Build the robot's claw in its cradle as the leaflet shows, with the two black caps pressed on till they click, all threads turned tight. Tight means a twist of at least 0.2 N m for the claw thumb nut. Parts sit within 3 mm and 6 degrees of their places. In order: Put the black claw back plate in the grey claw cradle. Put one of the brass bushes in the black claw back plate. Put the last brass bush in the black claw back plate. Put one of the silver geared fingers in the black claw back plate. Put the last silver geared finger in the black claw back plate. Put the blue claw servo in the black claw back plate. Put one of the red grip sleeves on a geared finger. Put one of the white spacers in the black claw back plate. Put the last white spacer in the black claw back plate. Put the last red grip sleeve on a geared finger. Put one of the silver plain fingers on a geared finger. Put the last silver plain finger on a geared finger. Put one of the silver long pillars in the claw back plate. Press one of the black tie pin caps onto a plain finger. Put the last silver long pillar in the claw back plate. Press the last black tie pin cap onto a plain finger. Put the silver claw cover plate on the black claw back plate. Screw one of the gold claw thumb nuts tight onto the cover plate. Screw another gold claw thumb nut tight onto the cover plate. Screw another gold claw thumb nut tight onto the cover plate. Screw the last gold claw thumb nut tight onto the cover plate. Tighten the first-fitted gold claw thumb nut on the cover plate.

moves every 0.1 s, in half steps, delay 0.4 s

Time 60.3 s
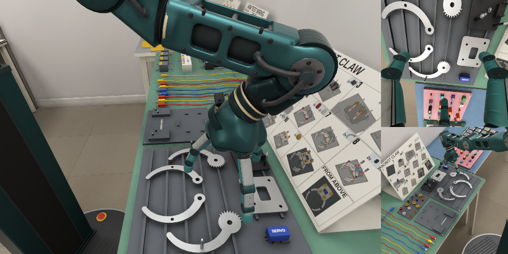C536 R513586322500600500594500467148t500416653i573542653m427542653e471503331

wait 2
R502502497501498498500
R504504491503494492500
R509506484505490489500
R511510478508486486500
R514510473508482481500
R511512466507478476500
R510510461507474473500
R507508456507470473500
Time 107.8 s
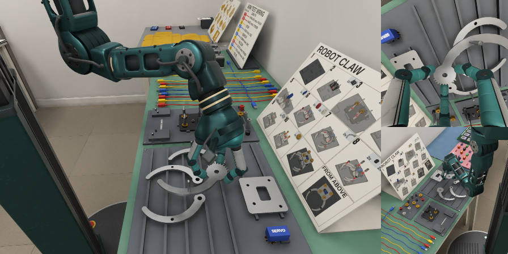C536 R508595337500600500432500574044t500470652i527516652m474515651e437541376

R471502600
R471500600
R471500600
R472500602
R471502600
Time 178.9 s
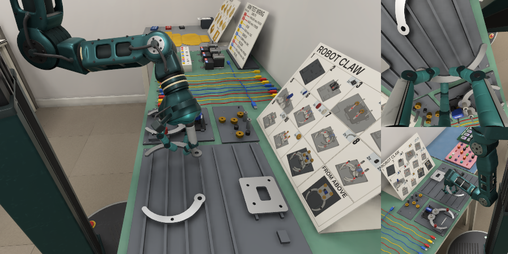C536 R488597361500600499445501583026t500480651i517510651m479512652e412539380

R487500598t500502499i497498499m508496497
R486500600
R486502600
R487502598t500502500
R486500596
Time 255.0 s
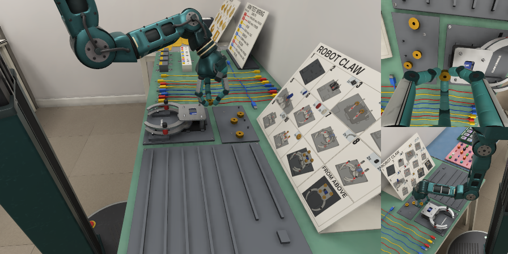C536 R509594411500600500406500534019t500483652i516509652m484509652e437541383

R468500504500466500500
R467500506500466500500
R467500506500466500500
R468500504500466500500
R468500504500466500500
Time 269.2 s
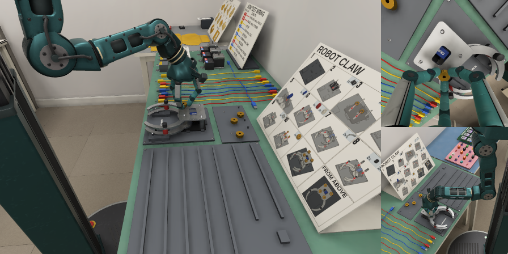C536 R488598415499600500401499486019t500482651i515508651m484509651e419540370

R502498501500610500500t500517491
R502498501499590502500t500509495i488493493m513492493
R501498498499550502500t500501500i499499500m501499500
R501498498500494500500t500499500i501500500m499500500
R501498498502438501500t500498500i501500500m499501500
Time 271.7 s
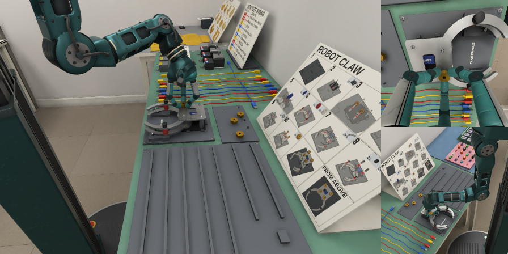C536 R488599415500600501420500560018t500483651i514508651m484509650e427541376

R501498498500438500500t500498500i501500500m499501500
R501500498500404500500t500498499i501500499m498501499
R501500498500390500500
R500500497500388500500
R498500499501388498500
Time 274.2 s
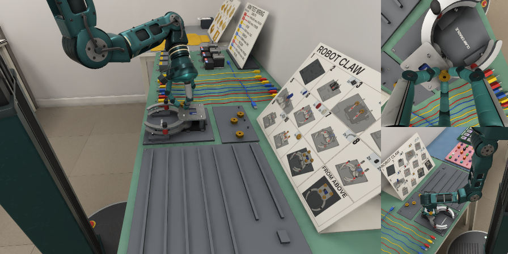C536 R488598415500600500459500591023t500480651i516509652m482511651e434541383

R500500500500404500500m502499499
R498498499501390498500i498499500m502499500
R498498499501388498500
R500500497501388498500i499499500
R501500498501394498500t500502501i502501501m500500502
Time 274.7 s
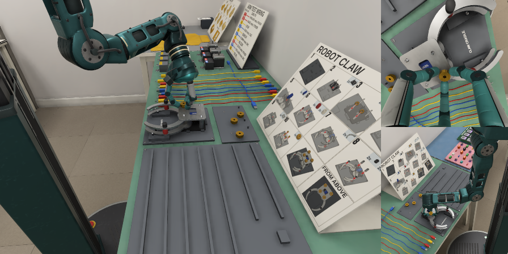C536 R488599415499600500435500576025t500479651i517510651m481511651e433541382

R500500500501402498500m497502501
R500500500500412500500t500503501m497502501
R500500500501444498500t500509496i487492494m513492494
R502500501503482500500t500521488i473484482m528484483
R500500500502528501500t500525484i468482476m533481476
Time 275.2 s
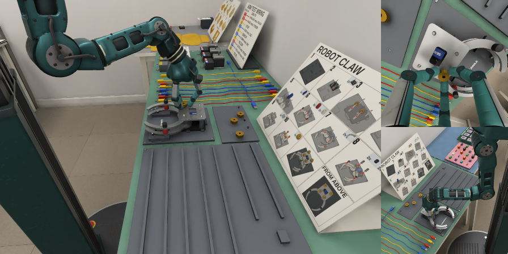C536 R488598415500600500401499487024t500480652i517510652m482511652e421540371

R500498500499568502500t500522487i472484480m528484480
R500498500500592500500t500520488i475485482m526485482
R502498501500604500500t500518489i476486483m525485483
R502498501498610499500t500518490i476486484m524486484
R502498501498614499500i477486484
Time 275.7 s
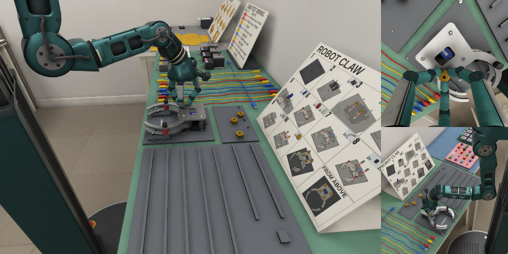C536 R488599415499600500405499469018t500483651i514508650m484509651e418540370

R502498501498614499500i476486483m525485483
R502498501499612502500
R503498500499588502500t500510495i487492493m513492493
R503498500499544502500t500501500i499500500m500500501
R503498500500488500500t500499500i501500500m499500500
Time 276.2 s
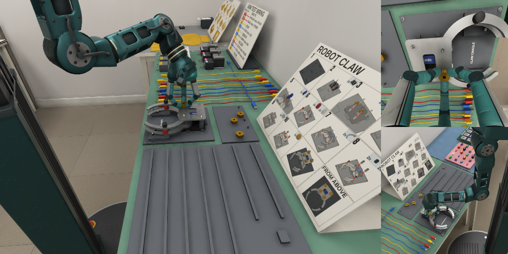C536 R488599415500600501420500560018t500483651i514508650m484509651e427541376

R503500500500434500500t500498500m499501500
R500500500499400502500t500498499i500500499m498501499
R500500500500390500500
R500500500500388500500t500499500
R498500499500388500500m501500500
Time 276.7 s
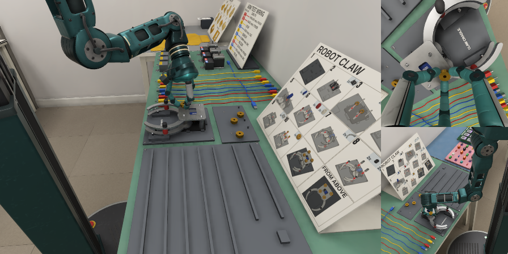C536 R488598415500600500448500585022t500481651i517510652m483510652e434541383

R498500499503394500500t500501502i503501502m501499502
R500500500503400500500
R500500500503414500500t500502501i502501501m502499501
R500500500501448498500t500505498i493496497m507496497
R501500498501490498500t500514493i480488489m518489489
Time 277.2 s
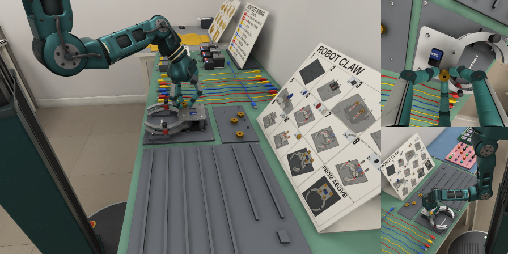C536 R488598415499600499400499502025t500479651i517510651m481511651e423541372

R500500497500538500500t500518490i476486485m523487485
R500500497500574500500t500512494i485492492m516491491
R500498500500594500500m516491491
R502498501500606500500t500513493i484491490m518489489
R502498501500612500500t500515492i481489488m520488487
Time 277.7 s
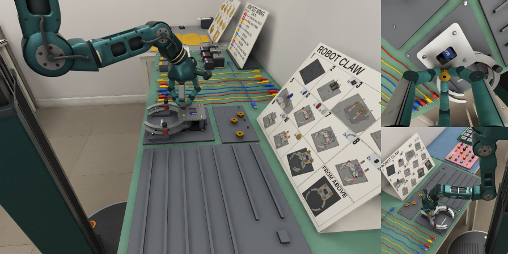C536 R488599415500600500409500459019t500482651i515509651m484509651e418540370

R502498501498612499500t500516491i480489487m521487486
R502498501498612499500m522487486
R502498501500610500500t500514493i481489489m520488488
R503498500499578502500t500507497i491495496m509494495
R503498500499534502500t500499500i500500501m499500500
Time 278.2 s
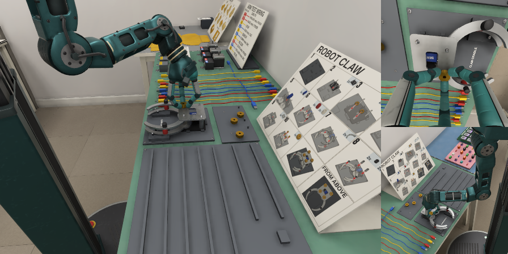C536 R488599415500600500411499546018t500483651i515509651m484509651e425541374

R502498501499476502500i501500500
R500500500502424501500t500498500i501500499m499501500
R500500500502396501500t500498500i501500499m498501500
R498500499500390500500
R498500499500388500500
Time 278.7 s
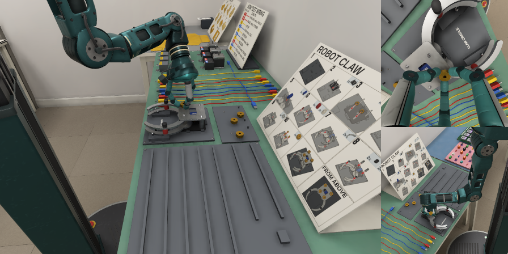C536 R488598415500600500456501590021t500482651i517510652m483510652e435541383

R500500500502388501500t500499501i502501501m499500501
R500500500503394500500t500503501i498499501m503499501
R500500500503402500500t500503501
R499500502501420498500t500501500i499500500m502499500
R500500503502456497500t500508496i491495495m511494494
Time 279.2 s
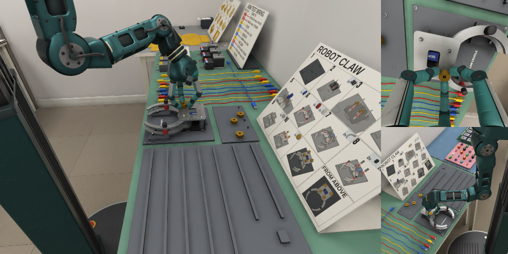C536 R488598415499600499402499518025t500479651i518510651m481511652e425541374

R499500502t500515492i483490490m519489489
Ri482490490m519489489
Rt500515492i481489489m519489488
Rt500514493i483490490m517490490
R500498500500502500500t500510495i488493493m513493493
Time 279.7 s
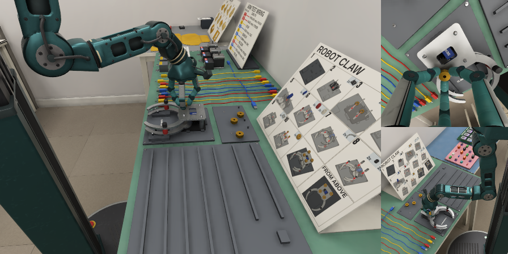C536 R488599415500600499411500454020t500482652i516509651m484509652e418540370

R501498498500530503500
R500498497500566503500
R501498498500590500500i487492493m514492492
R502498501498602499500t500512494i486492492m515491491
R502498501498610499500t500514493i483490490m518490489
R502498501498612499500t500516492i481489488m520489487
R502498501500612500500i480488488m521488487
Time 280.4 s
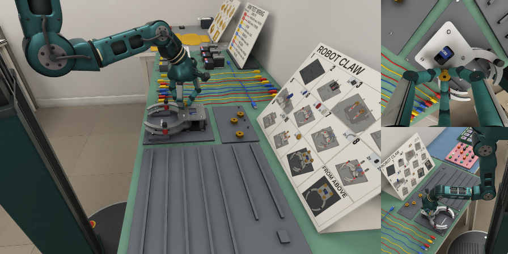C536 R488599415499600500403499475019t500482651i515509651m484509651e419540370

R502498501500612500500
R501498498499592502500t500509496i488493494m512493494
R501498498499548502500t500501500i499499500m501499500
R501498498500494503500t500499500i501500500m499500500
R501498498500438503500t500498500i501501500m499501500
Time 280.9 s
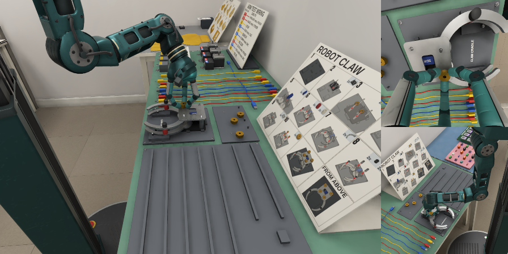C536 R488599415500600500425500566018t500483651i515509651m485509651e429541378

R501500498502402501500t500498499i501501499m499501499
R500500497501390498500m498501499
R498500499501388498500
R498500499500388500500
R498500499503390500500t500501502i499499502m498501501
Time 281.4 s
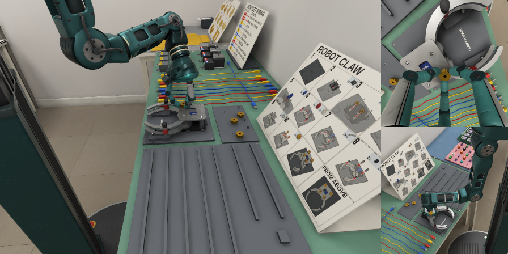C536 R488598415499600500441499581023t500481652i518510652m483510652e433541381

R500500500503398500500m498501501
R499500502503414500500t500502501i498499501
R500500503502448497500t500505497i493496496m508495497
R499500504501486498500t500517491i479488487m523487488
R498502503502532501500t500525485i470483477m532482478
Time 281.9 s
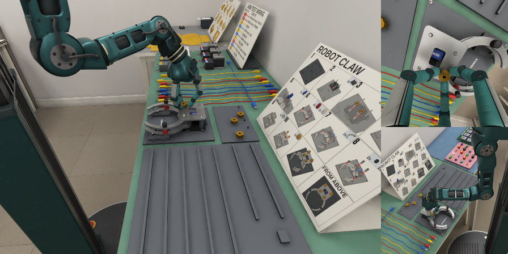C536 R488598415498600499400498494026t500480651i518510651m481511651e421540371

R499500502502570501500t500522487i473484480m527485482
R499498502500592500500t500521488i475485481m524486483
R499498502498604499500t500520489i476486483m524486484
R500498503498612499500
R500498503498614499500
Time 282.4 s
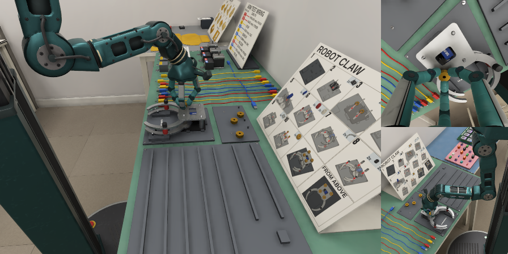C536 R488599415499600500407499463018t500483651i514508651m484509650e418540370

R500498503500614500500
R503498502500612500500
R503498502497588500500t500510495i487492493m513493493
R503498500497546500500t500499500i499500500m501500500
R503498500500490500500i501500500m499500500
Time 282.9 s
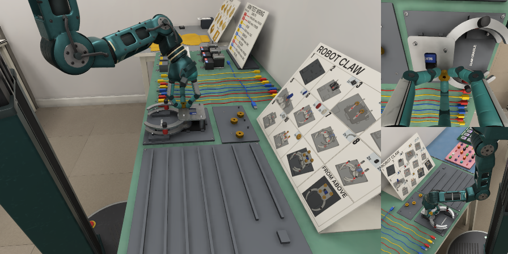C536 R488599415499600500414499552018t500483651i514508650m484509650e427541376

R503498500500436500500t500499500i501500500m499501500
R501500498500402500500t500499500i501500499m499501500
R500500497500390500500t500499500
R500500497501388498500
R501500498501388498500
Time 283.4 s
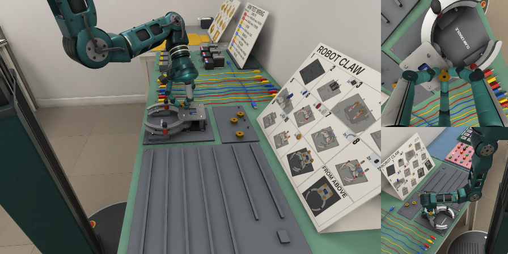C536 R488599415499600500453499588021t500481651i516509651m483510651e434541383

R500500500503394500500t500502501i499499502m498501501
R498500499503400500500m498501501
R500500500501414498500t500500501i501501501
R499500502501448498500t500512494i486492491m516491492
R499500502501490498500t500523487i473485481m529483482
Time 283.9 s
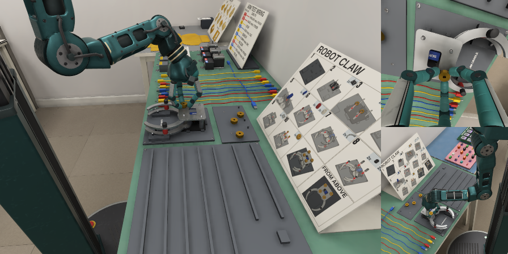C536 R488599415499600499401499512024t500480651i517510651m481511651e423541372

R499500502502538501500t500523487i473485481m527484482
R499500502500574500500t500515492i481489488m518489489
R500498500500596500500m518490490
R500498500500606500500t500517491i479488487m520488488
R500500503498612499500t500519489i477486484m523487485
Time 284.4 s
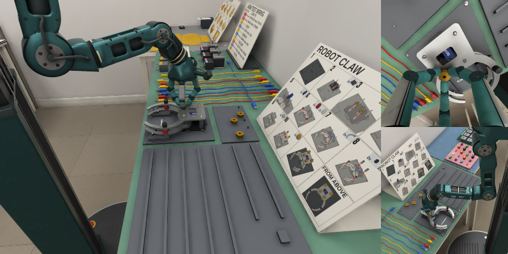C536 R488599415500600500410500456019t500483651i515508650m484509650e418540370

R500498503497614500500t500518490i479487486m522488486
R502498501499614502500t500508496i490494495m510494495
R502498501499612502500t500499500i500500501m500500501
R502498501497580500500i501500500m499501500
R502498501497536500500t500498500i501501500m499501500
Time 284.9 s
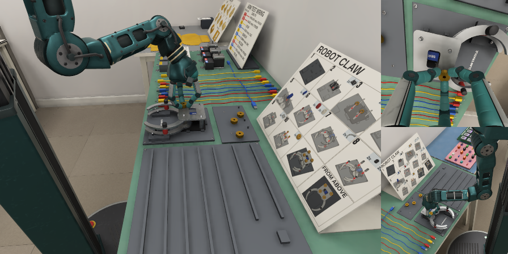C536 R488599415499600501407499536018t500483651i514508650m484509650e425541374

Ri501501499m498501500
Rt500499500m499501500
hold
R500500500500468500500m501500499
R500502500500424500500
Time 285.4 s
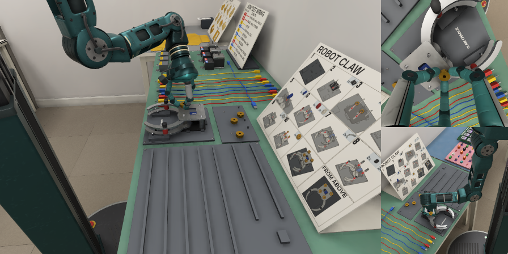C536 R488599415500600500458500591023t500480652i517510652m483510651e435541384

R498500499500396500500
R498498499500390500500
R500500497503390500500
R501500498503388500500t500499501i502501501m497502502
R500500500501394498500t500503501i499499502m498501502
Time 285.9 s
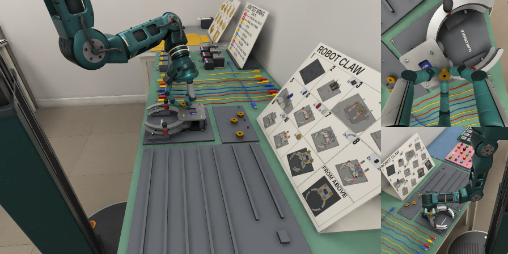C536 R488599415499600500437499578025t500479651i518510651m482510651e432541381

R500500500501402498500m497502502
R500500500501420498500i497498501
R500500500502456497500t500509496i489494494m512493495
R501500498501500498500t500519489i477487484m526485485
R500500497502546501500m523487486
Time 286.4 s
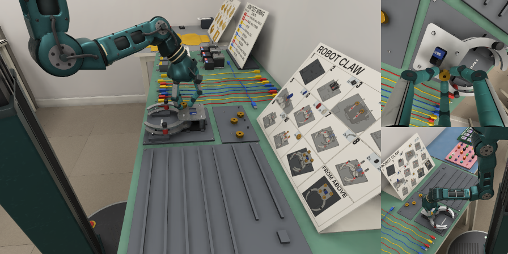C536 R488599415498600499401498489027t500479652i519511652m480511652e421540371

R501500498500578500500t500512493i486492491m514492492
R500498500500598500500t500511495i487492493m513492493
R500498500500606500500t500514494i484491491m516491491
R502498501500612500500t500517491i481488487m520488487
R502498501498612499500i480488487m521488487
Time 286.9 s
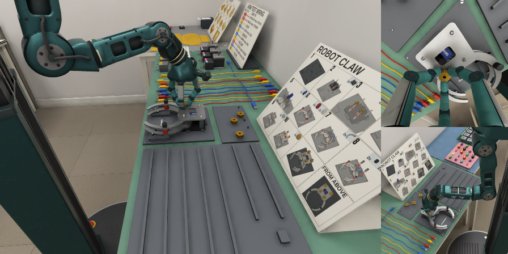C536 R488599415499600500405499467018t500483651i515508651m484509651e418540370

R502498501497612500500i481488487m520488487
R502498501499608502500t500513494i485490491m516491491
R502498501499572502500t500505498i494496497m506496497
R502498501500524500500t500499500i501500500m499500500
R500498500502464501500t500499500
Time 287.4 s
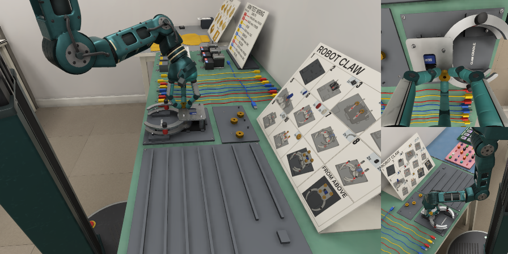C536 R488599415500600501418500558018t500483651i515509651m484509651e428541377

R500498500502416501500t500498500i501500500m498501500
R500500500500392500500t500498500i501501500m498501500
R500500500500388500500m498501500
R498500499502388501500i501500499
R500500500503390500500t500501501i499500501m499500502
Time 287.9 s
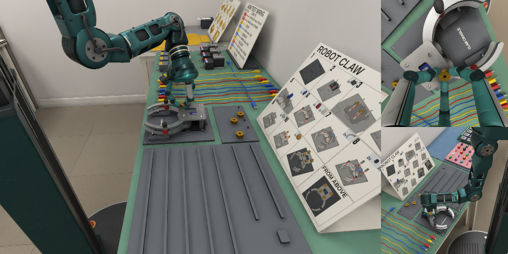C536 R488599415500600500449500586022t500481652i517510652m483510651e433541382

R500500500503394500500t500502501i498499501m502499502
R500500500501402498500m503499501
R498500503502428497500i499500500m501499500
R498500503502464497500t500505498i496498498m505497498
R501500498502508501500t500508496i492495495m508495495
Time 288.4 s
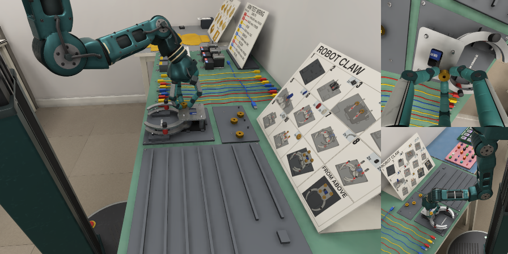C536 R488599415498600499400498504026t500480652i518510651m480511652e422540372

R500500497500554503500t500506497i494496497m506497497
R501500498500584500500m504498498
R503498500498600499500t500507497i492496497m507496497
R503498500500608500500t500510495i488493494m511494494
R502500501500612500500t500512494i486492492m514492492
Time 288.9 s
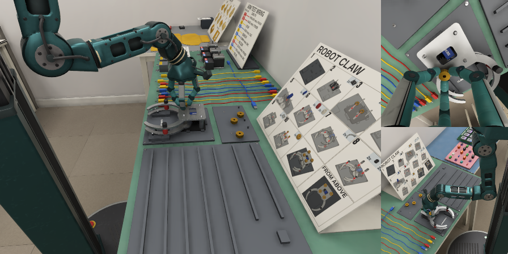C536 R488599415500600500409500458021t500482653i516509652m484510652e418540370

R502500501498612499500
R502498501498612499500t500511495i486492492
R502498501499602502500t500508497i489494495m510494495
R503498500499562502500t500502499i497498499m503498499
R503498500499512502500t500499500i501500500m499500500
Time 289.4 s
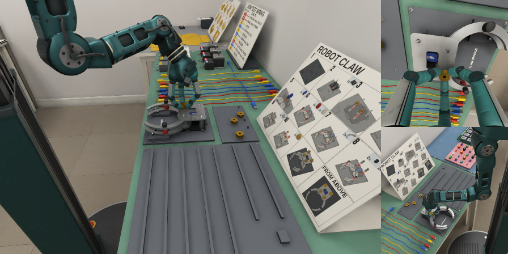C536 R488599415499600501410499544019t500483652i515509651m484509651e426541375

R500498500502454501500t500499500i501500500m499501500
R500500500502410501500t500498500i501500500m498501500
R498500499500390500500t500498500i501501499m497501500
R498500499500388500500t500498500
R500500500500388500500t500498500
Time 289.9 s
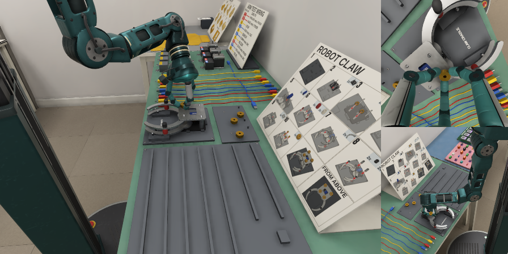C536 R488599415500600500456500590021t500482652i517510652m483510652e434541383

R500500500503390500500t500503500i498499501m501499501
R500500500503396500500m503499501
R500500500503406500500
R499500502503438500500i498499499m502499499
R499500502501474498500t500508496i490494495m510494495
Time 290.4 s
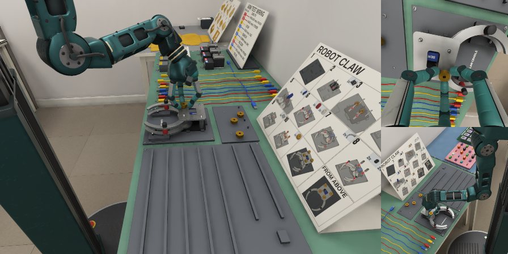C536 R488599415499600499402499519027t500479652i518511651m481511652e424541373

Rt500514493i484491490m517490490
hold
R500498500502502501500i485491491
R500498500502526501500t500510495i488493493m512493493
R498498499500560500500i489494494m511494494
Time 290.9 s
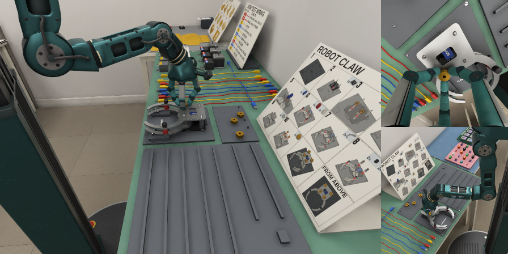C536 R488599415499600499411499454021t500481652i516509652m483510652e418540371

R499498502498586499500
R500498503498600499500t500511495i487492493m513492493
R502498501500608500500t500514493i485491491m516490491
R502498501500612500500t500516492i482489489m518489489
R502498501498612499500t500510495i488493493m513492493
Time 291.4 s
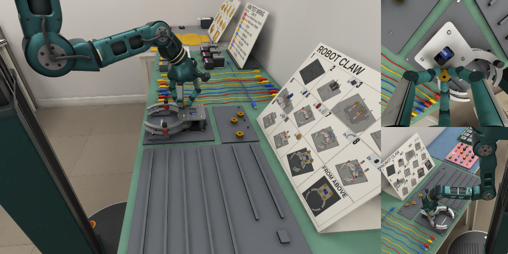C536 R488599415499600500404499473019t500482652i515508651m484509651e419540370

R502498501498612499500t500502499i497498499m503498499
R502498501500598500500t500499500i501500500m499500500
R502498501499558502500t500498500i501501500m499501500
Rt500498500i501501500m498501500
R500500500t500497500i501501499m498501500
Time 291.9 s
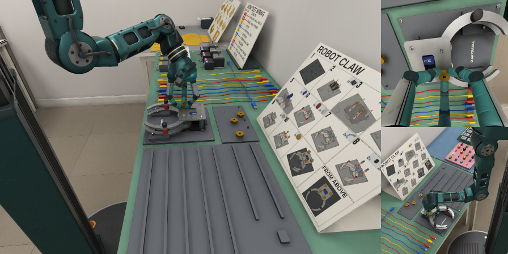C536 R488599415500600500423500564019t500483651i515508651m484509651e429541378

Rt500498500
R500500500502486501500
R500500500502446501500
R498500499500408500500
R498500499500392500500
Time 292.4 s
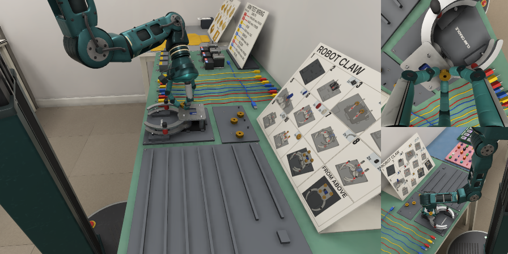C536 R488599415500600500459500591025t500479652i518510652m481511652e435541384

R498500499500390500500
R498500499501390498500t500499500i501501501
R500500500501390498500t500502501i499500502m502499501
R500500500503398500500t500503501i498499502m503498501
R500500500503408500500t500504500i497498500
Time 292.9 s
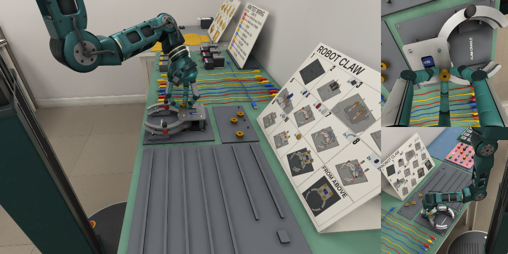C536 R488599415499600500417499556027t500478652i518511651m481511652e428541377

R500498500501436498500t500504498i494496497m506497497
Rt500509495i488493493m512493493
R501500498503520500500t500511495i486492493m515492492
R500500497502562501500t500512494i484491491m516491491
R500498500500588500500t500516492i480489488m521488487
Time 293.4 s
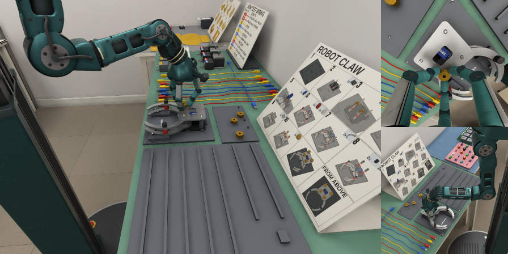C536 R488599415499600499406499466024t500480653i517510653m482510653e419540371

R502498501498602499500
R502498501500610500500
R502498501500614500500t500515493i481489489m520488488
R502498501500614500500t500509496i488493494m512493494
R502498501497612500500t500502499i498499499m502499499
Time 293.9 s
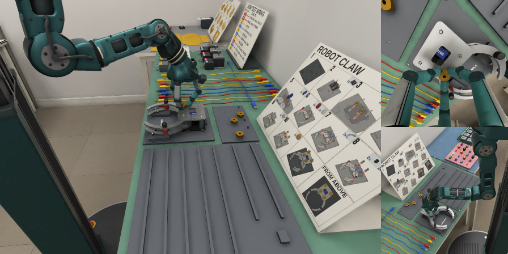C536 R488599415499600500401499490019t500482651i515509651m484509652e420540371

R500498500499594502500t500499500i501500500m499500500
R503498500499554502500t500498500i501501500
Rt500498500m499501500
R500500500t500497500i501501499m498501499
Rt500498500
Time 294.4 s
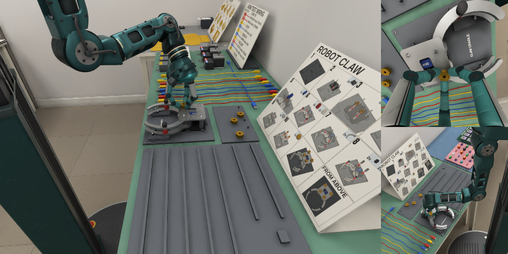C536 R488599415500600501438500579020t500482651i515509652m483510652e432541381

R499500502500484500500t500499500
R499500502500442500500
R500500500500406500500i501501500
R500500497500392500500t500499501m499500501
R498500499503392500500i502501501
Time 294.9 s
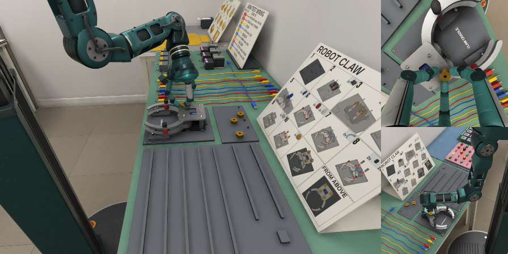C536 R488599415500600500459500591026t500479651i518510651m481511651e435541384

R498500499503392500500t500498501m499501501
R500500500501394498500
R500500500501400498500
R500500500503410500500t500502500i499499500m502499500
R501498498504442498500t500505500i496498500m504498500
